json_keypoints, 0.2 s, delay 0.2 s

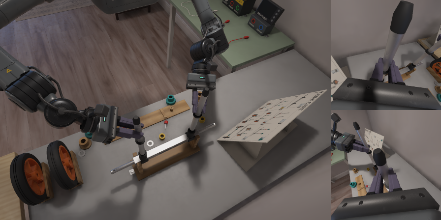R 615 -220 366, 38 78 -49, 90 -43 0, 19. L 619 4 327, 73 -45 -51, -52 -85 0, 19. Base. Camera 866 -291 885, -45 29 -84, 48 88 4
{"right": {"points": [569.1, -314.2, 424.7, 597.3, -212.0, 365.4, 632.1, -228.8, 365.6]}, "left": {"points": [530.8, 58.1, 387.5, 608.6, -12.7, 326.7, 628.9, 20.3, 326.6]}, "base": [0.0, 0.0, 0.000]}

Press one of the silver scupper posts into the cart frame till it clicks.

{"right": {"points": [569.1, -313.8, 424.5, 605.4, -215.4, 365.2, 623.8, -224.3, 365.3]}, "left": {"points": [530.8, 57.9, 384.2, 613.6, -5.1, 323.6, 624.1, 11.9, 323.5]}}
